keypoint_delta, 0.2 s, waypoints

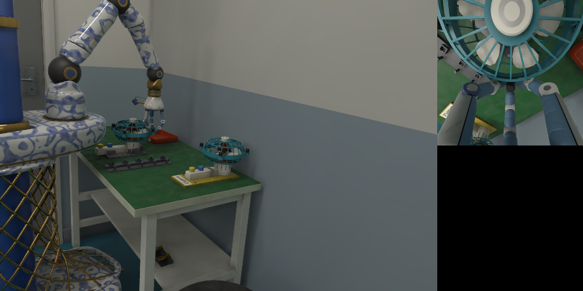R -271 377 1542, 0 100 0, 62 0 79, 20, tips 0 -18 146, 16 9 146, -15 9 147. Base. Camera 509, 2 27 96, 100 -9 0

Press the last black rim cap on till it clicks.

R500500500497500496503500504t500500500i500500500m499501500 B500500500
